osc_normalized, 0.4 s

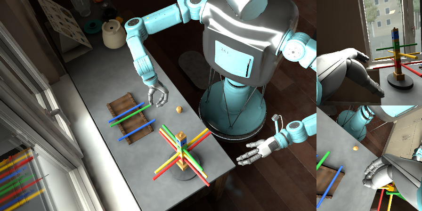R 552 -175 932, 53 -6 -84, -60 68 -43, 15, tips 15 32 124, 24 61 125, 7 62 126. L 527 268 895, 40 -64 -65, -87 -4 -49, 96, tips 15 12 123, 21 -106 124, 4 -106 125. Base. Camera 1021 340 2094, -35 -37 -86, -58 80 -11

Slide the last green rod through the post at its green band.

[-0.102, -0.339, -0.288, 0.233, 0.256, -0.695, 0.69, 0.000, 0.000, 0.000, 0.000, 0.000, 0.000, 0.000, 0.000, 0.000, 0.000, 0.000, 0.000, 0.000, 0.000, 0.000, -1.00, 0.000, 0.000, 0.000, 0.000, 0.000, 0.000, 0.000, 0.000, 0.000, 0.000, 0.000, 0.000]
